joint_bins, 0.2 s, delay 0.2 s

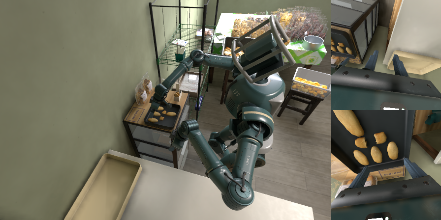R joints 100 0 -113 64 -89 66 -111, 592 25 962, 34 -1 -94, 6 100 1, 98. L joints 113 82 -102 134 -98 79 -132, 393 304 1048, 41 -4 -91, 9 100 0, 42. Torso joints 411. Base. Camera 237 780 1874, 23 -63 -74, -96 -26 -8

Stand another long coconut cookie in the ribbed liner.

130 130 121 140 113 118 145 227 128 128 128 128 128 128 128 97 128 128 128 128
